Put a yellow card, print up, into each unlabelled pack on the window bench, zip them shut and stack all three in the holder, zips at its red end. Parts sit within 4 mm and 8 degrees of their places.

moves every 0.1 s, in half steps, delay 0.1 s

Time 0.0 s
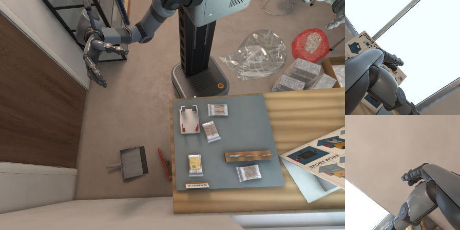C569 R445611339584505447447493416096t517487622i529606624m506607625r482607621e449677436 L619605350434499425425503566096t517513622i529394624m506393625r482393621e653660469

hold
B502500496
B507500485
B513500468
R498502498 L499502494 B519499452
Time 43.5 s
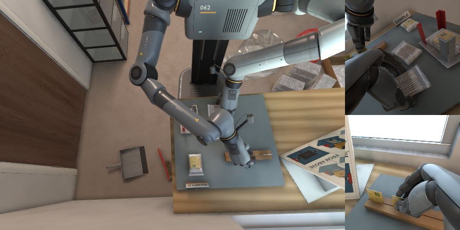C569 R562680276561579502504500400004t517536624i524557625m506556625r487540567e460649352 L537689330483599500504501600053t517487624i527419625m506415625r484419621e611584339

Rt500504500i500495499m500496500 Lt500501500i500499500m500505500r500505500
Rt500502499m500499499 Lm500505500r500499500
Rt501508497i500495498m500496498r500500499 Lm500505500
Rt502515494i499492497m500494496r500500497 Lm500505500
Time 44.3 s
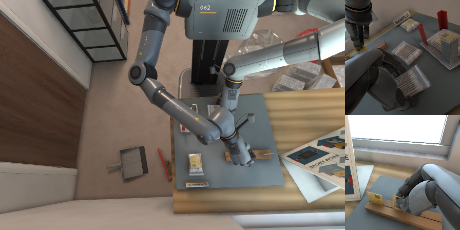C569 R562676276561579502502501400000t517540623i524552624m506551624r487540563e460648352 L537689330483599500504501600053t517488624i527418625m506418625r484420621e611584339

R414442512535536507500r500500497 Lm500505500
R395452517546546505500 Lm500506500
R391462518553550498500r500501497e461474511 L500500502
R395470519555554490500e464488516 L500478502
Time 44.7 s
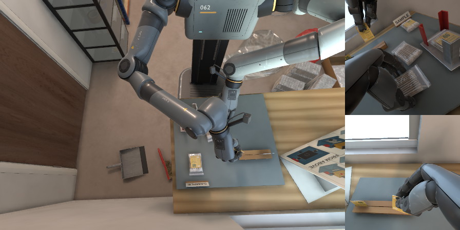C569 R544665279561579507475528407000t517540623i524552624m506551624r487540560e452640352 L537689330483599500504501600052t517488624i527418625m506420625r484420621e611584339

R399476518556554484500 L498454498502496502500t500496500i500502500m500500499
R399480520553554477500r500501499 L489430482500488510500t501487499i500506499m500501499r500501500
R398482522548554470500 L476420463499480518500t501480498i499509499m500503499r500502500
R396484525544554463500 L465428447497472526500t501481497i499509499m500506499
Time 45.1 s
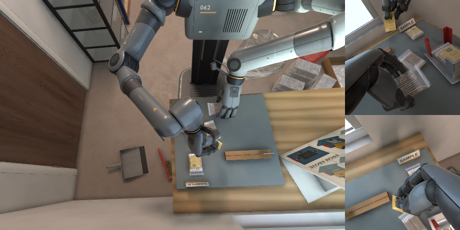C569 R522659283575565509451564441000t517540623i524552624m506551624r487542557e443638356 L536678327478598499498500600049t517486624i527420625m506421625r484420621e615579343

R391486528538554458500 L457440435496468530500t501481497i499511499m500508499r500502500
R386488533530550457500e439534588 L455450426497468528500r500503500e485500493
R393490539524546460500e443534597 L455458426493470525500t502482497m500509498
R433500542516534468500 L460468440494476519500
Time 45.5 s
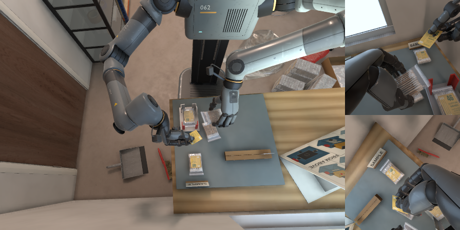C569 R500655289591540490459589479000t517540623i524552624m506551624r487542557e430643371 L526666313460591490475500597048t516485624i527420625m506421625r485421621e616578344

R478508539508520479500 L470480456496486511500
R504508521 L486490475497494506500
R507504505
L502500498
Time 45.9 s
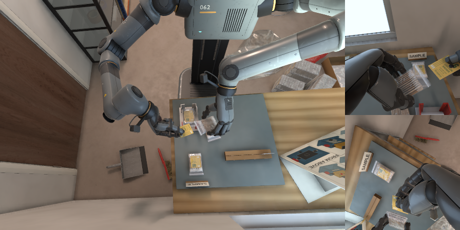C569 R494655295594529479469594488000t517540623i524552624m506551624r487542557e424648384 L521662304455588484466500594048t517485624i527421625m506421625r485422621e611579342

hold
hold
R498500502 L500500502
L500500502
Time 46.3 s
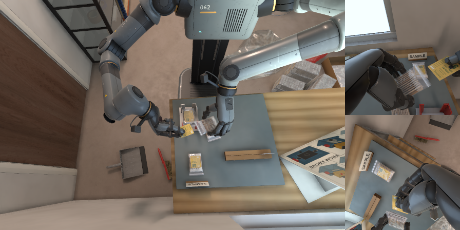C569 R495656295594529480469594488000t517540623i524552624m506551624r487542557e424648384 L521662304455588483466500594048t517485624i527421625m506421625r485422621e612579342

hold
L500500502
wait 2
R509500496502494500500
R516502491504488501500
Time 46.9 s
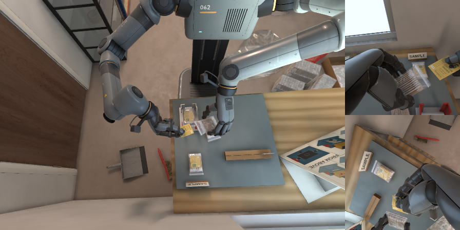C569 R494656295594529480469594488000t517540623i524552624m506551624r487542557e424648384 L521662305455588483466500594048t517485624i527421625m506421625r485422621e611579342

R521502488504484501500
R519500487504486501500
R512500492502492500500
R504500499
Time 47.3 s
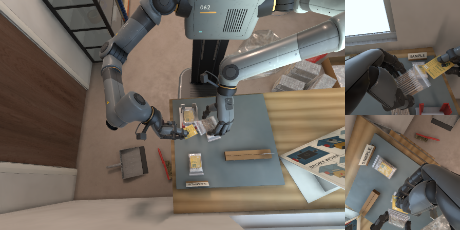C569 R498656293595530490469594488000t517540623i524552624m506551624r487542557e428647378 L521662305455588483466500594048t517485624i527421625m506421625r485422621e611579342

hold
R500498502500500500500
hold
R502500500500498500500
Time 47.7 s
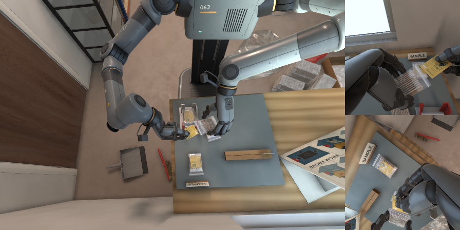C569 R499656293595530491470594488000t517540623i524552624m506551624r487542557e428647377 L521662305455588483466500594048t517485624i527421625m506421625r485422621e611579342

R502500502
R505500505
R507502505
R507502503
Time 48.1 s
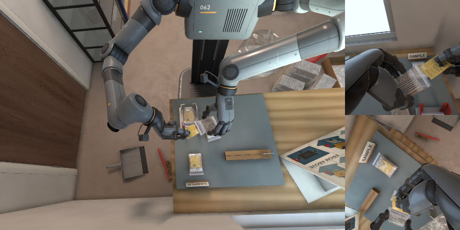C569 R500656293595530492470594488000t517540623i524552624m506551624r487542557e428647377 L521662305455588483466500594048t517485624i527421625m506421625r485422621e611579342

R506500501
R506498503
R507498503
R509496504496498501500
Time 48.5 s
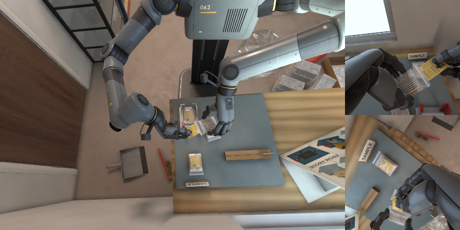C569 R501656294595530492470594488000t517540623i524552624m506551624r487542557e428648377 L521662305455588483466500594048t517485624i527421625m506421625r485422621e611579342

R511492504493498503500
R511492506493498505500
R511494506493498507500
R511498506493502507500
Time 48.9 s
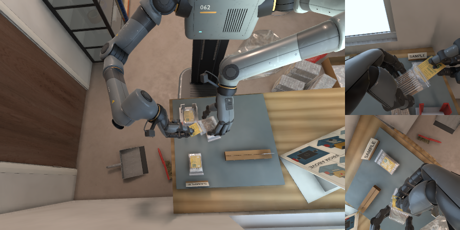C569 R503655295594532492467593483000t517540623i524552624m506551624r487542557e428647377 L521662305455588483466500594048t517485624i527421625m506421625r485422621e611579342

R511498506495506507500
R510500510499510506500
R508502512500514502500
R506504509500514500500
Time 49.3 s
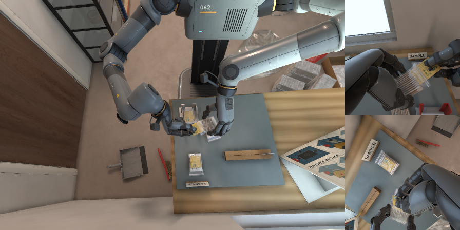C569 R505655296592536486462591482000t517540623i524552624m506551624r487542557e427646378 L521662305455588483466500594048t517485624i527421625m506421625r485422621e611579342

R505504507498512500500
R503502505
R502500502
hold
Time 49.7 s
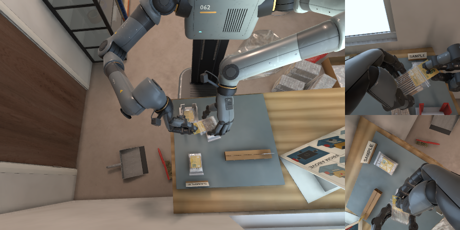C569 R506656297591535479461591484000t517540623i524552624m506551624r487542557e426647380 L521662305455588483466500594048t517485624i527421625m506421625r485422621e611579342

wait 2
Rt501509497i500495498m500496498
Rt500501500i500499500m500499500
Rt500499500i500501500m500501500
Rt500498500i500501500m500502500
Ri500502499m500502499
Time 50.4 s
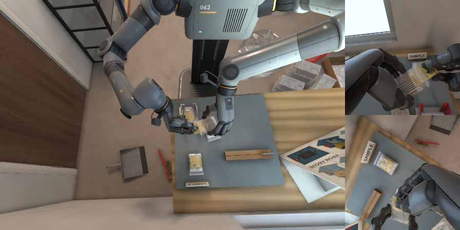C569 R506656297591536480461591484000t517538624i524553625m506552625r487542557e426647380 L521662305455588483466500594048t517485624i527421625m506421625r485422621e611579342

Rt500498500i500503500m500503500
Rt500492500i501510500m500510500r500499504
Ri501510500m500510500r500498506
Rm500507500r500498506
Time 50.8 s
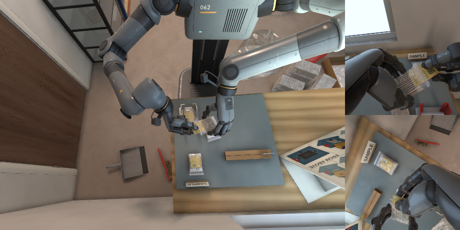C569 R506656297591536480461591484006t517535623i524557625m506557624r487542558e426647380 L521662305455588483466500594048t517485624i527421625m506421625r485422621e611579342

Rr500499505
Rr500500504
hold
hold
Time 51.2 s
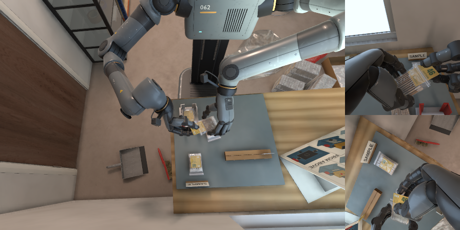C569 R506656297591536480461591484018t517529623i525564624m506564624r487540565e426647380 L521662305455588483466500594048t517485624i527421625m506421625r485422621e611579342

hold
R494496497500498500500
R481492490502494498500 Lm500507499
R476490487508482500500
R480490486514466501500 L500500500496500499500
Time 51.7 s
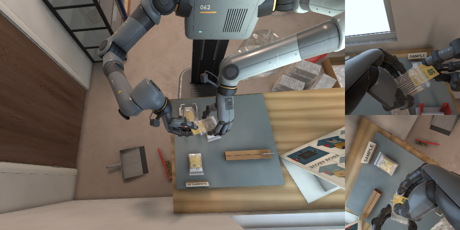C569 R504655297592535482462591484019t517529623i525565624m506564624r487540566e426646380 L521662305455588483466500594048t517485624i527421625m506421625r485422621e611579342

R488492486518452499500
R494492487523444498500 L500500500496500499500
R498492489521448498500 L500500500496500499500
R501490492514462499500
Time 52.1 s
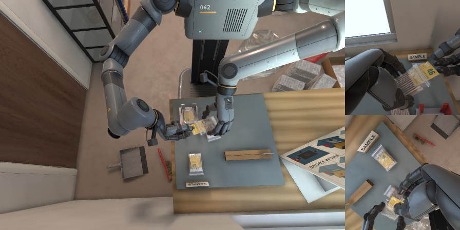C569 R501653295592535516467593485019t517529623i525565624m506564624r487540566e432642369 L521662305455587481466503594048t517485624i527421625m506421625r485422621e611579341

R501492496508478500500
R500494500
L500498500
hold
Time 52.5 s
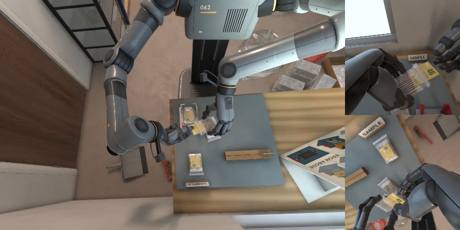C569 R501651294587532537471595486019t517529623i525565624m506564624r487540566e438639361 L521662305455587480466504594048t517485624i527421625m506421625r485422621e610579341

hold
hold
hold
L502500500
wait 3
R506500501e496494501
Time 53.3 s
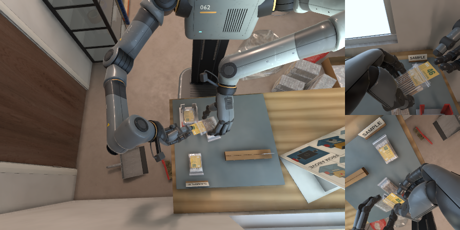C569 R501651295587532536471595486019t517529623i525565624m506564624r487540566e437639361 L521662304455587480466504594048t517485624i527421625m506421625r485422621e611579341

R511502504498500502500e493492503
R513502505e493492503
R513504507e496492499
R513502507
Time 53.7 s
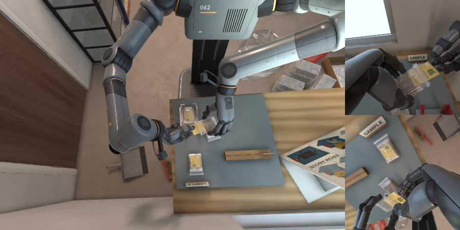C569 R503652295587533536470594485019t517529623i525565624m506564624r487540566e436637361 L521662304455587480466504594048t517485624i527421625m506421625r485422621e611579341

R513500507
R513502507m500501501
R513502505
R513502505
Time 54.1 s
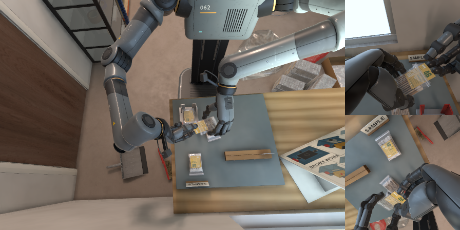C569 R506652296587533536470594485019t517529623i525565624m506564624r487540566e436637362 L521662304455587480466504594048t517485624i527421625m506421625r485422621e611579341

R511502504
R507502503
hold
hold
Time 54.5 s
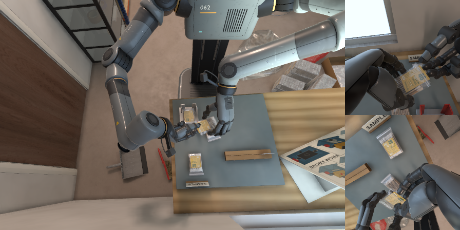C569 R508653297587533536470594485019t517529623i525565624m506564625r487540566e437638361 L521662304455587480466504594048t517485624i527421625m506421625r485422621e611579341

hold
R494498499
R491496496
R493492497
R498492500
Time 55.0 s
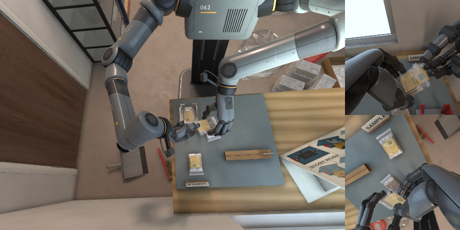C569 R507652297587533536470594485019t517529623i525565624m506564625r487540566e436637362 L521662304455587480466504594048t517485624i527421625m506421625r485422621e611579341

R507496503
R513500507
R515504507
R513504507
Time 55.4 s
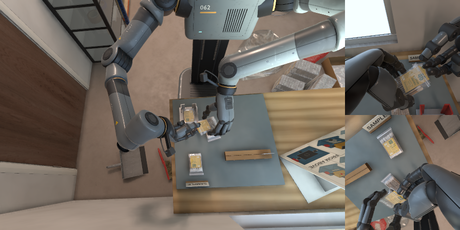C569 R508652297587533536470594485019t517529623i525565624m506564625r487540566e437637361 L521662304455587480466504594048t517485624i527421625m506421625r485422621e611579341

R511504504
R509502504
R507502503m500502501 L498500500497500504500
Rm500503501 L496502499496500509500
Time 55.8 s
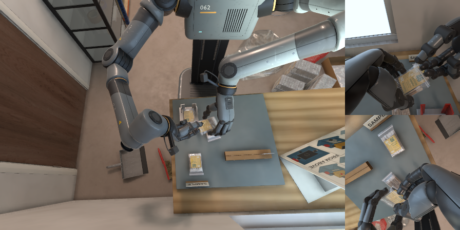C569 R510652298587534536470594485018t517529623i525564624m506562624r487540566e437638361 L521662305456587480466504594048t516485624i526421625m506421625r485422621e611579341

Rm500504501 L496502499496500511500
Rm500505502 L498500500494500509500
Rm500506502
Rm500507503 L498498500499500504500
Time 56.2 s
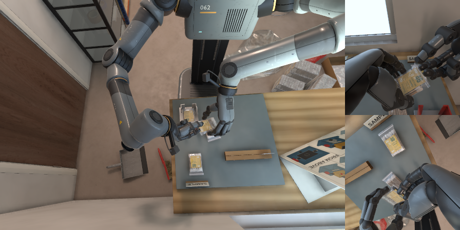C569 R510652298587533536470594485017t517529623i525564624m506561623r487540566e437638361 L521663304450584478465504594048t516485624i526421625m506421625r485422621e612580341

hold
Rm500507503
Rm500507503 Lt504481497r500503499
hold
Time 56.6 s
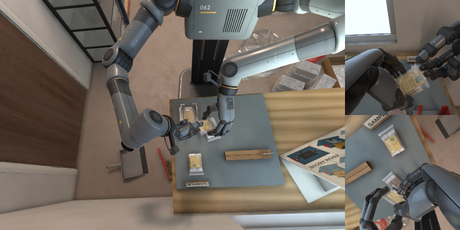C569 R510652298587534536470594485018t517529623i525565624m506563624r487540566e437638361 L521663304449583478465504594048t515485624i526421625m506421625r485421621e612580341

Rm500507503
Ri500499501m500507503
hold
Rm500507503 Lt505481497r499493500
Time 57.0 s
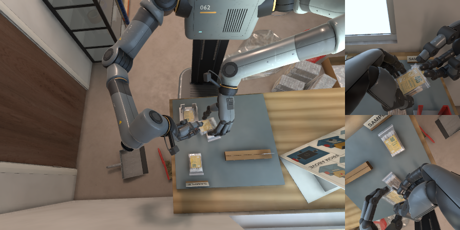C569 R510652298587534536470594485019t517529623i525565625m506564624r487540566e437638361 L521663304449583478465504594048t516485624i526421625m506421625r485422620e612581341

Lr499492501
Lr499492500
Lr499492500
Ri500499499 Lt504481497r499492500
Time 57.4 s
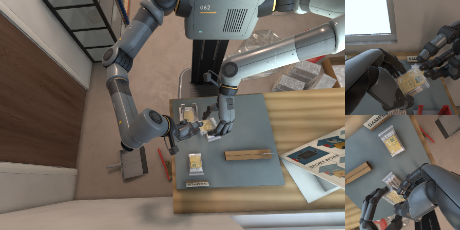C569 R510652298587534535470594485019t517529623i525565625m506565625r487540566e437638361 L521663304449583478465504594048t516485624i526421625m506421625r484413621e612581341

Lr499492499
Lr499494500
hold
hold
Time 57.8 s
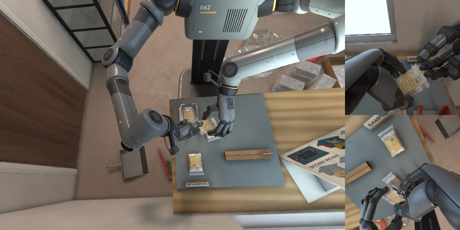C569 R510652298587534535470594485019t517529623i525565625m506565625r487540566e437638361 L521663304449583478465504594048t516485624i526421625m506421625r483405620e612581341

hold
L496498499497502504500
L496498499495502505500
L496500499495500507500
